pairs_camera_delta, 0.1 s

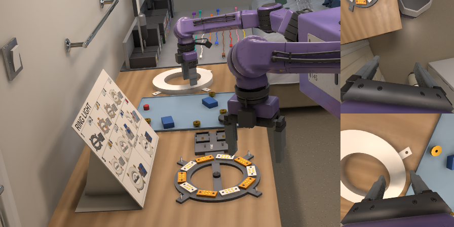R 78 -136 2255, 11 90 41, 33 36 -87, 66. L 180 80 1195, 11 90 41, 87 11 -48, 94. Base. Camera 868, -12 -90 -41

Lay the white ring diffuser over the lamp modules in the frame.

R: position x=+4 y=+19 z=+8 | base forward=+0 left=+0 turn_left=+0.0
